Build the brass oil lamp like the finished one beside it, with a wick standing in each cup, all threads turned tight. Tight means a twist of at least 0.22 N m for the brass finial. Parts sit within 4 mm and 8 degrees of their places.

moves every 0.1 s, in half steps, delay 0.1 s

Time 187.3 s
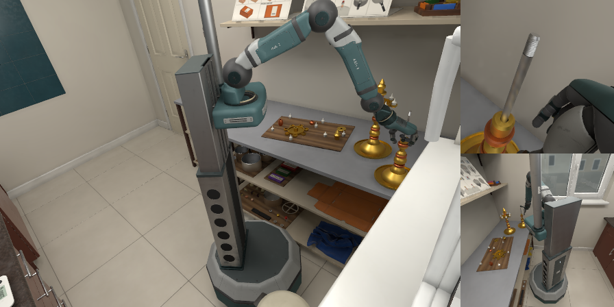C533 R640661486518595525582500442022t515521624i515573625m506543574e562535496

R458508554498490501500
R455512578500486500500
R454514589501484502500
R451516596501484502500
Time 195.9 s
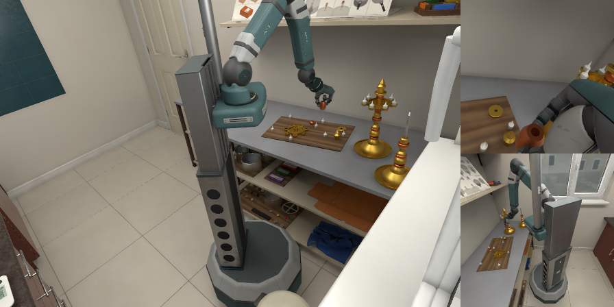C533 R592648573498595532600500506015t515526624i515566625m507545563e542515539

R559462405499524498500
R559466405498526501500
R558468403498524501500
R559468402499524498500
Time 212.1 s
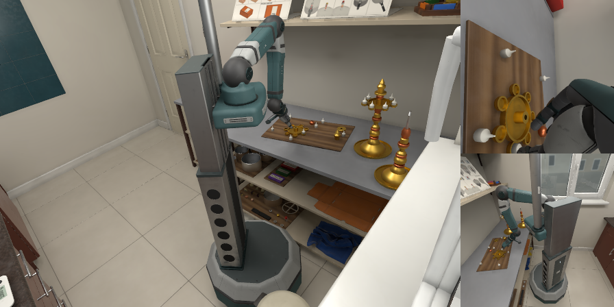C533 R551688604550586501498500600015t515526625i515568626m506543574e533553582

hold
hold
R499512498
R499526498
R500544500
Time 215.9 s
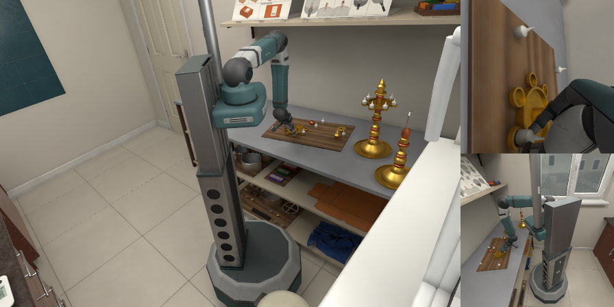C533 R558705611550587500500500600007t515531625i516560626m507545565e536569583

Rt500497500i500503500
Rt500495499i500505499
Rt500495499i499507499m500498503
Rt500498500i499505500m500498504
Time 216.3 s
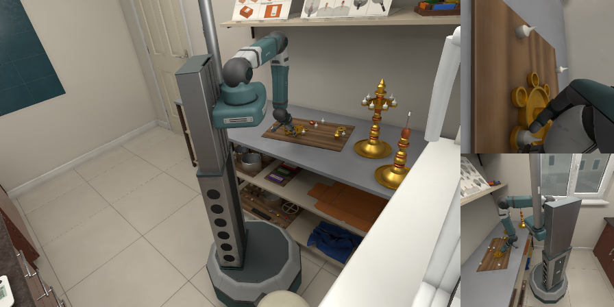C533 R558705611550587500500500600013t515526624i516565625m507544565e536570583

Rm500498505
R500492500m500501506
R498482501
R497464502m500501504
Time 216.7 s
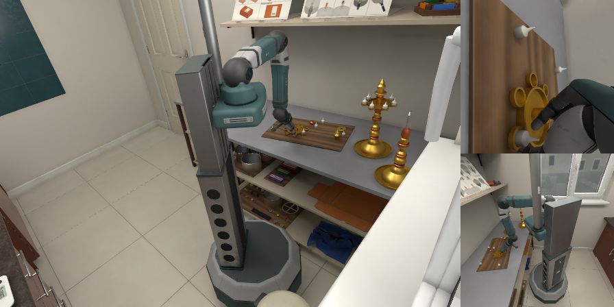C533 R558704611550587500500500600015t515526624i515568626m507543572e536568583

R495450504500500500500
R487452509502500503500
R482466516502502506500
R486480515506508511500
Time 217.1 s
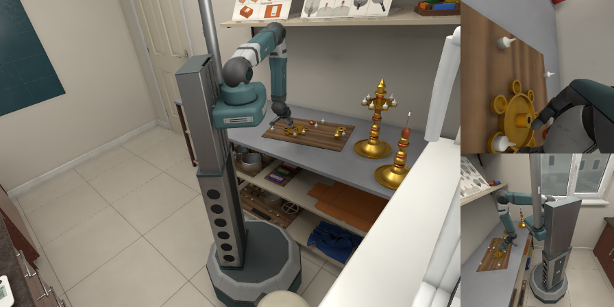C533 R556694613548588501500499600015t515526624i515568626m507543574e534558583

R491490512509516516500
R489494513511522522500
R486494518511524524500
R479492523512524526500
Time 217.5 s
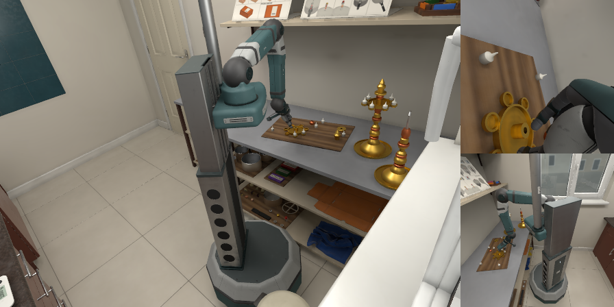C533 R553693616534594501515493599015t515526624i515568626m507543574e532556583

R475492526512524526500
R473492527512524526500
R472492526512524526500
R473492527512524526500
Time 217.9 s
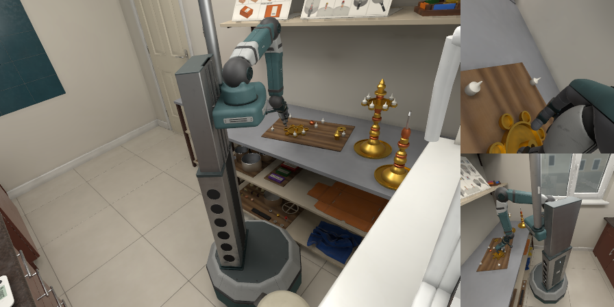C533 R547691622515599505535490593015t515526624i515568626m507543574e529554585

R473492527512524526500
R473492527512524526500
R473492527510524527500
R473492527509524526500
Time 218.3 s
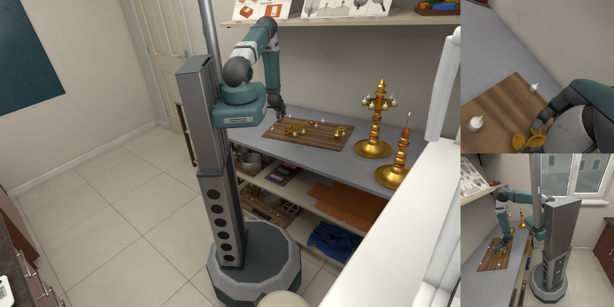C533 R540690628497599512553491584015t515526624i515568626m507543574e525553586

R473494525509524526500
R475494523508522524500
R478494521507520522500
R483496517506516515500
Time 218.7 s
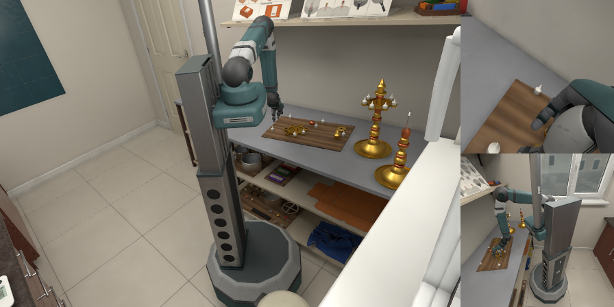C533 R534688633482596519567498574015t515526624i515568626m507543574e522552587

R488498511504510509500
R494498505502504506500
hold
R499500498500500500500
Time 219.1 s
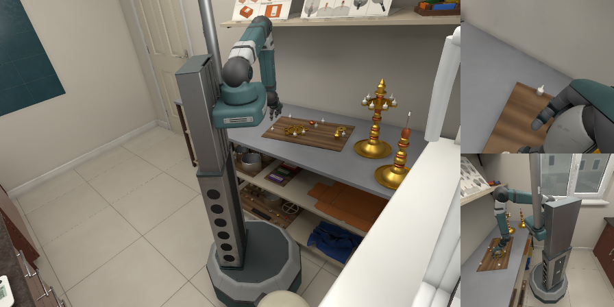C533 R532688635478595522571500571015t515526624i515568626m507543574e521552588

hold
R500502500
R497510502
R492524506500498500500
R487544509500496500500
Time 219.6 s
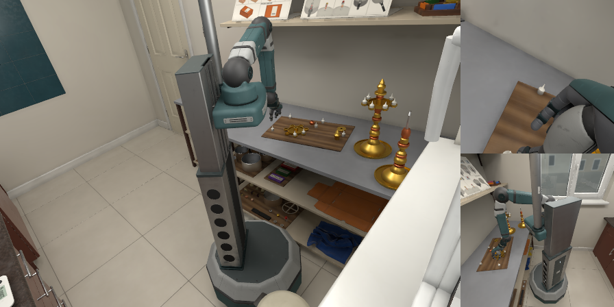C533 R532691635478595522570500571015t515526624i515568626m507543574e521554589

R488558511
R490562507500498500500
R495554504
R498542501
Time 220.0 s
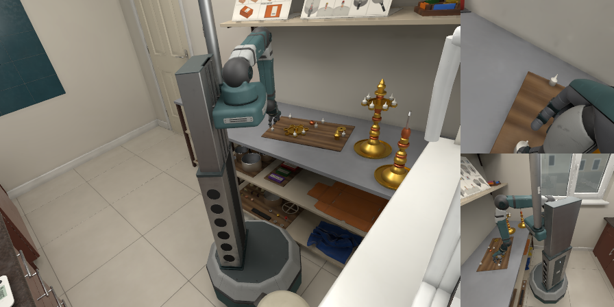C533 R530703637477595521569500572015t515526624i515568626m507543574e520567592

R500528500t500505500i500493500
R500516500
Rt500505500i501493500
Rt500504500i501493500
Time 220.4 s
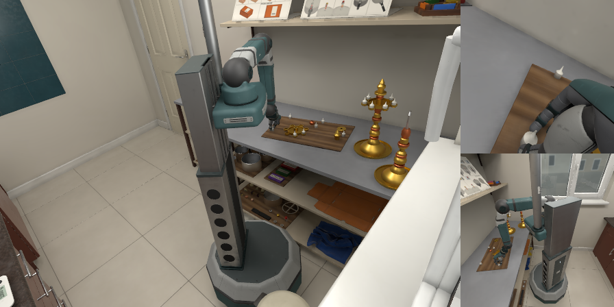C533 R529707637477595521569500572008t515530624i515562626m507543574e520571592

R500500500t500500499i500497499
Rt501504499i501494498m500500499
Rt501507498i501493497m500500497
Rt501508498
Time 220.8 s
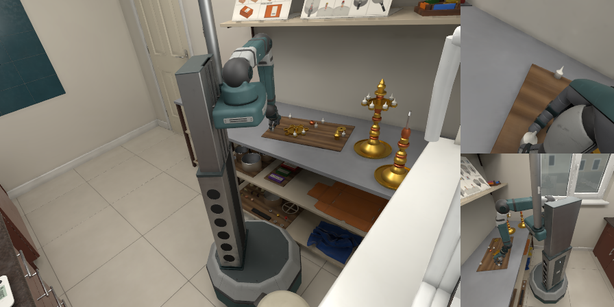C533 R529707637477595521569500572007t515530624i516559625m507543573e520571592

R502492499m500500497
R502482499m500500497
R506464498m500500497
R516452498500504500500
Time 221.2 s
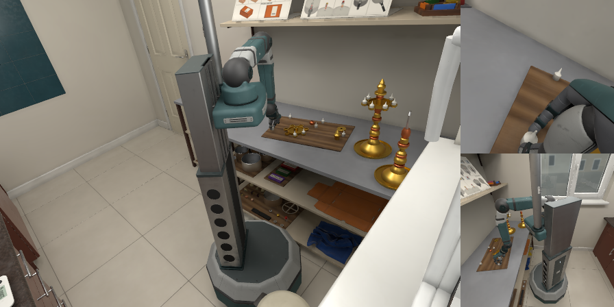C533 R530703637478595521569500572006t515531624i516560625m507544569e520567592

R541452495500508500500m500500497
R564460493500514500500
R580476491500516500500
R584488490500516500500m500501498
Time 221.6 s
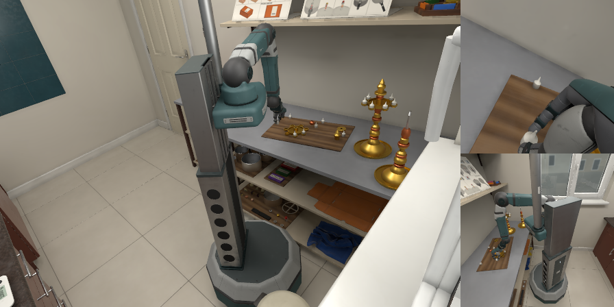C533 R542695636480595523575500566006t515531624i516560625m507544567e526560588

R568494492500514500500
R547496493500510500500
R524498495
hold
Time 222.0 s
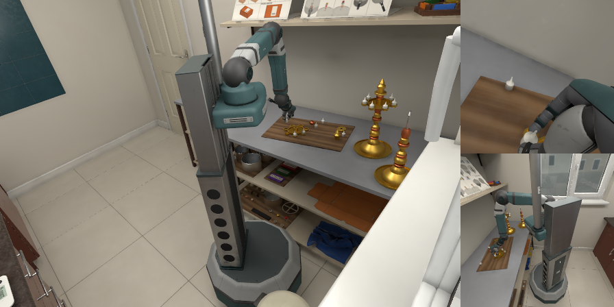C533 R553694635481595525580500560007t516531624i516560625m507545565e532559585

hold
hold
R496508495
R490518493
R486528491500498500500
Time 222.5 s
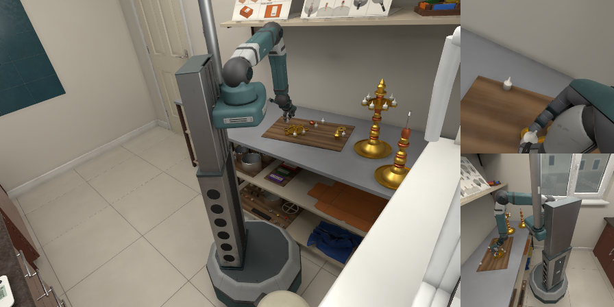C533 R552695634481595525580500560007t516531624i516560625m507545565e532561585

R486536491
R492536493
R496532495
R499524498
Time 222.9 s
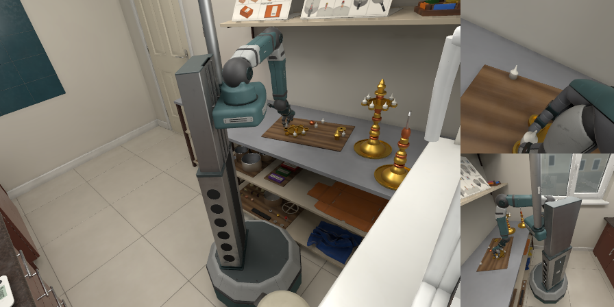C533 R550703633481595525579500561007t516531624i516560625m507545565e532568586

R500516500t500505499i501495499
R499510498t500502500i500498500
R500506500t500499500i500501500
Rt500497500i500503500
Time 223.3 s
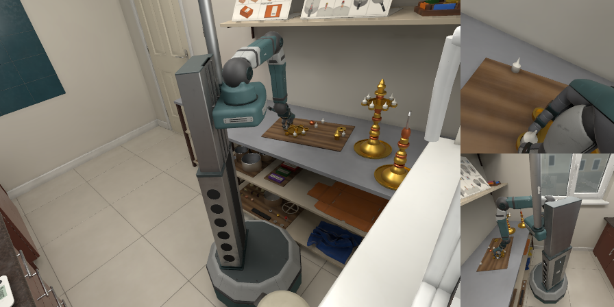C533 R550706633481595525579500561008t515530624i515561626m507545565e532570586

Rt500496500i500504500
hold
Rt500499500i499504500m500499503
Rm500499505
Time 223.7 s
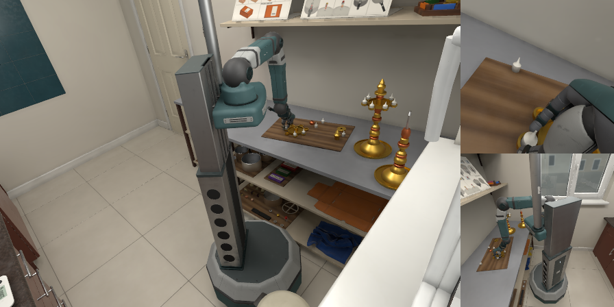C533 R550706633481595525579500561013t515526624i515565626m507545565e532570586

Rm499501504
R500494500t500499500i500501500m499501504
R500488500m500500502
R500472500m500500502
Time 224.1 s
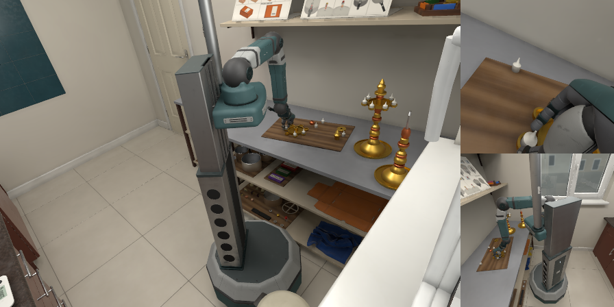C533 R550705633481595525579500561015t515526624i515568626m506544571e532569586

R501454502m500500502
R506450515
R515454534500498500500m500500502
R526466558
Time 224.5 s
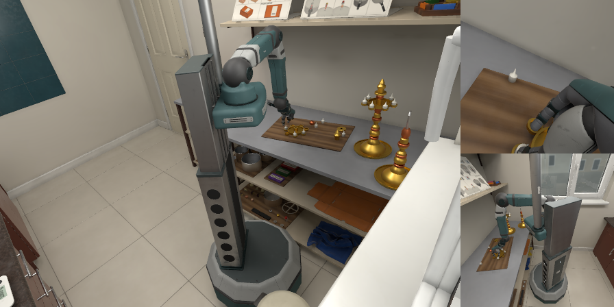C533 R552695636481595525579500561015t515526624i515568626m506544573e531561585

R535476578500498500500
R541482589
R543482592500498500500m500499501
R541482586
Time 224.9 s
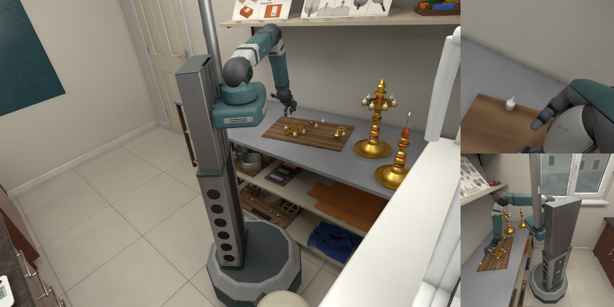C533 R559691652480595524578500562015t515526624i515568626m506544574e530563586

R537484577
R529486560
R520490540502498499500
R510494520
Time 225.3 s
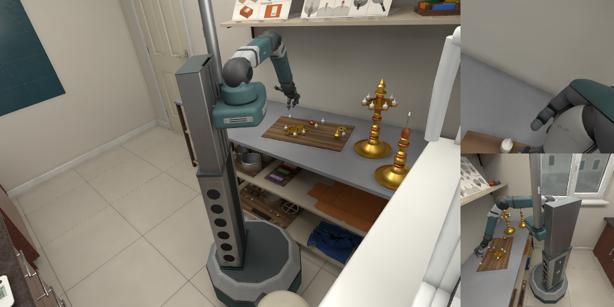C533 R565688668480595524578500563015t515526624i515568626m506543574e530569587

R503498508
hold
R500500500500500500500
hold
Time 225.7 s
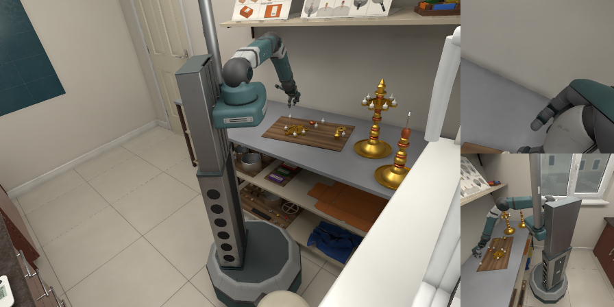C533 R566688669481595524577500563015t515526624i515568626m506543574e530570587

hold
R498508501
R494520505
R490538510500498500500
R488556511
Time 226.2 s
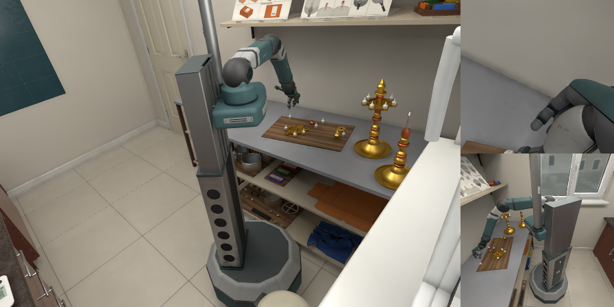C533 R565692671480595524577500564015t515526624i515568626m506543574e529575588

R490562510500498500500
R494558505
R498546501
R500532500t500502500i500496499
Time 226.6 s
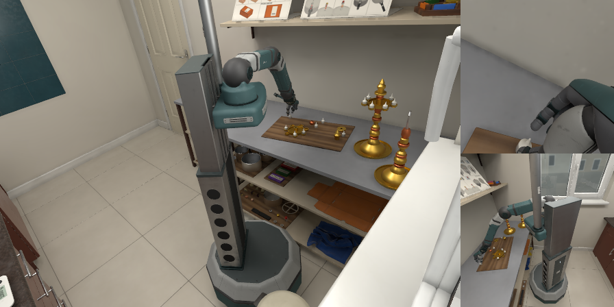C533 R563704672480595523576500565015t515526624i515568626m506543574e528588588

R500520500t500505500i500493499
Ri500494500
R500502500t500504500i501496500
Rt500504500i501495500
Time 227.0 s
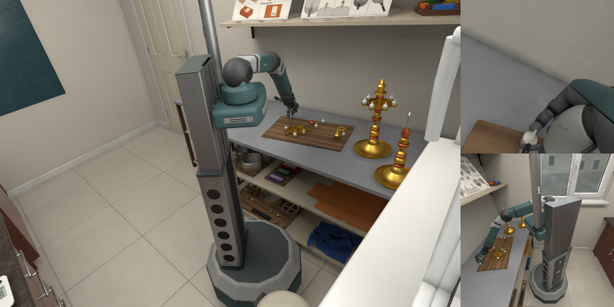C533 R563707672480595524576500565008t515530624i515562626m506543574e528591587

Rt500501499i500497499
Rt500505498i500494498m500500498
Rt501506498i501494498m500500497
R499496498t501507499m500500497
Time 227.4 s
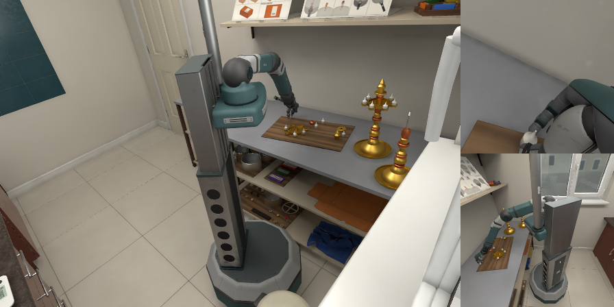C533 R564707672480595524576500565006t515530624i516560625m506543573e528592587

R499488498m500500497
R500474497m500500497
R501462492m500500497
R499454476500502500500
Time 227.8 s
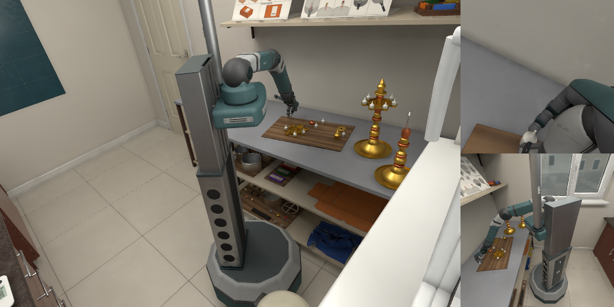C533 R564702671480595524576500564006t515531624i516560625m507543569e528585588

R500456456500504500500m500500497
R500466433500506500500
R500482413498508501500
R500490408498508501500m500501498
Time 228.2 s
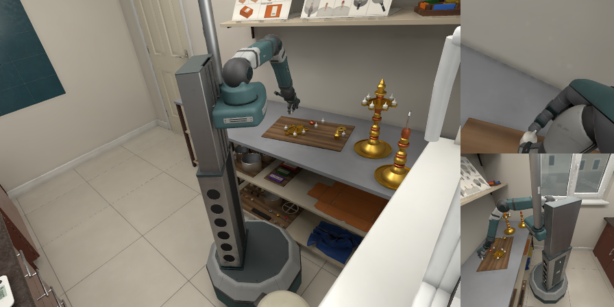C533 R564695658481595525579500561006t515531624i516560625m507543566e531570586

R500494416500508500500
R500498436500506500500
R500500456
R501498477
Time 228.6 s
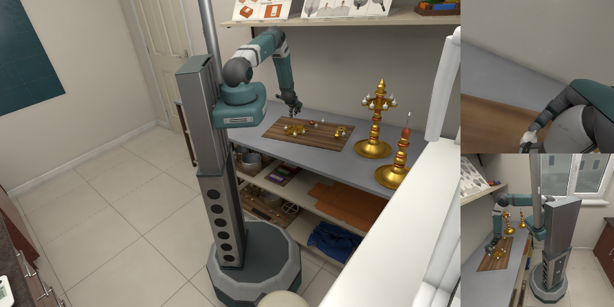C533 R564694644482595526582499557007t515531624i516560625m507545565e535563584

R501500492498500501500
hold
hold
R494508495
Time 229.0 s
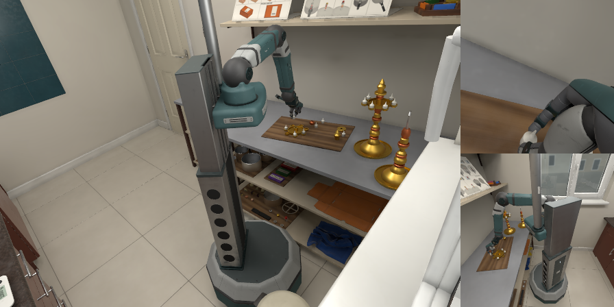C533 R564694643482595525582500557007t515531624i516560625m507545565e535563583

R488516491
R486528491
R487536492500498500500
R491536494
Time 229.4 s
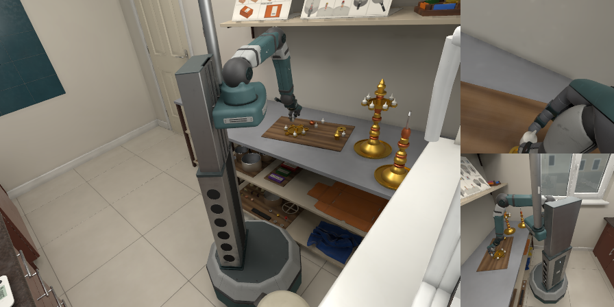C533 R562700641482595525582500558007t515531624i516560625m507545565e535567584

R495532496
R499524498
R500518500t500505499i500496499
R502510499t500502500i500499500
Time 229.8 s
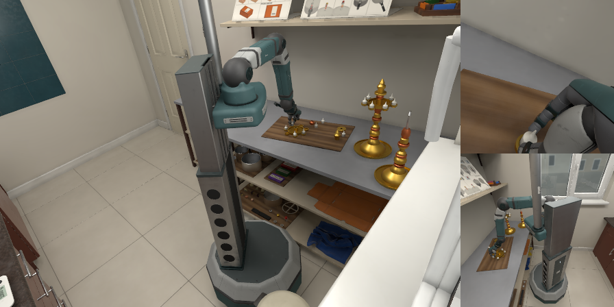C533 R561705640482595525581500558007t515531624i516560625m507545565e535573585

R502504499t500499500i500501500
Rt500497500i500503500
Rt500495500i500504500
Ri500504500
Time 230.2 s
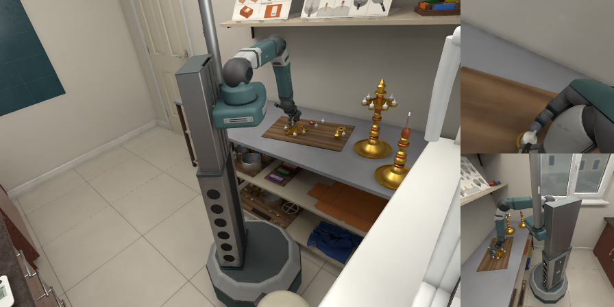C533 R561706640482595525581500558011t515528625i516563626m507545565e535573585

Rt500498500i500503500m500500502
Rt500501500i500501500m500501504
R500496500t500500499i499502500m500499507
R500490500
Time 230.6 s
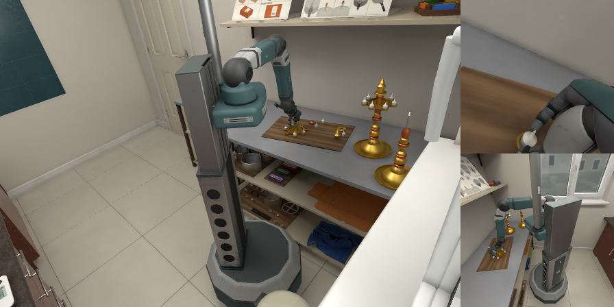C533 R561706640482595525581500558014t515526624i516566626m507544569e535573585

R499474498t500499500m500499504
R502456499
R512450493500502500500m499500502
R529454486500506500500
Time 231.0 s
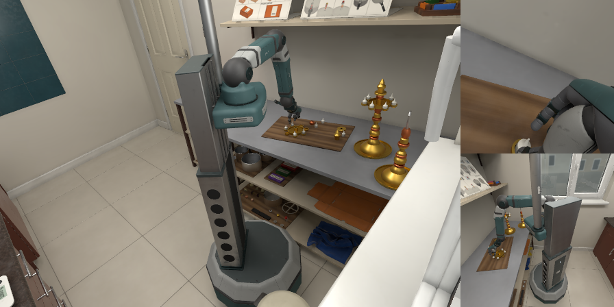C533 R562698640482595525582500557015t515525624i515568626m507543573e535565584

R552464476500512500500
R575476467500516500500
R587480463500518500500
R593482461500518500500
